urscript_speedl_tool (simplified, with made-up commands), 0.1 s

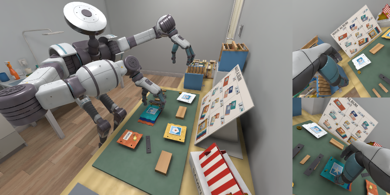R 7 435 614, -2 100 -2, 89 1 -45, 77, tips 22 9 153, 30 107 154, 6 107 155. L 213 276 863, 1 100 0, -82 1 57, 77, tips 21 -9 153, 30 -106 154, 6 -106 155. Camera 506, -4 53 85, 100 7 0

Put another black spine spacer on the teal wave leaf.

right: speedl(in_tool([-0.002, 0.001, -0.022, 0.00, 0.00, 0.00]), a=5)
right: rq_move(90)
right: set_thumb([0.000, 0.000, 0.000])
right: set_index([0.000, 0.000, 0.000])
right: set_middle([0.000, 0.000, 0.000])
left: speedl(in_tool([0.000, 0.000, 0.000, 0.00, 0.00, 0.00]), a=5)
left: rq_move(90)
left: set_thumb([0.000, 0.000, 0.000])
left: set_index([0.000, 0.000, 0.000])
left: set_middle([0.000, 0.000, 0.000])
